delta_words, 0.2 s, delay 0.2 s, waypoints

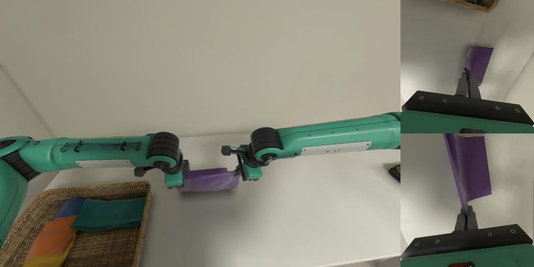R 143 450 357, -16 94 29, -7 -30 95, 3. L -70 443 328, 10 95 30, -10 -29 95, 5. Base. Head -5 36. Camera 645, 0 59 81, 100 0 0

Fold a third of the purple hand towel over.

R right 4 down 72 near 34 tipnear 11 ccw 1 tipright 1 close 3 L right 2 down 70 near 32 tipnear 11 tipright 1 close 5 B500500500 E500500
